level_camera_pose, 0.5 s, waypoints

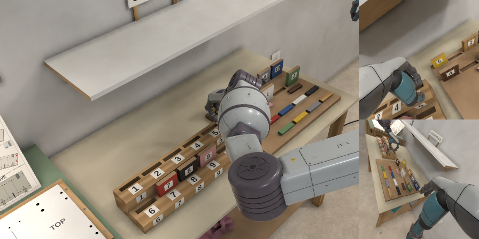R 740 743 1473, 0 100 0, -99 0 13, 119, tips 21 -14 152, 30 130 154, 6 130 155. L 98 927 1097, 2 100 3, 67 1 -74, 24, tips 21 -36 153, 30 -80 155, 6 -80 154. Base. Camera 1824, -4 64 77, 100 7 0
R685686618500600500401500513119t500500500i500500500m500500500 L524732524502600503567501426024t500500500i500500500m500500500 B500500500

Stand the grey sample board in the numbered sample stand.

L548731566501600501567500426024
